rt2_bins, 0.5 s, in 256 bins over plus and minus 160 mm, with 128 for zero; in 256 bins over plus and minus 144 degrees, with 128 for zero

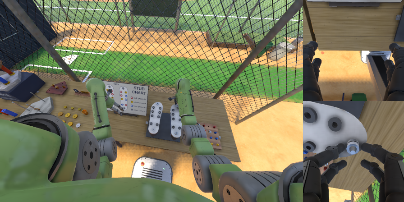R 591 -135 192, 5 -13 -99, 93 37 0, 28, tips 19 -22 146, 18 22 146, -18 22 146, -18 -22 147. L 397 352 286, 0 0 -100, 0 -100 0, 126, tips 18 74 147, 18 -74 147, -18 -74 147, -18 74 147. Base. Camera 104 14 914, 56 10 -83, 18 -98 0

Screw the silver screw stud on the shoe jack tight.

0 135 141 128 128 128 185 199 128 128 128 128 128 128 128 128 128 128 128 128 128 128 128 128 128 128 0 128 128 128 128 128 128 128 128 128 128 128 128 128 128 128
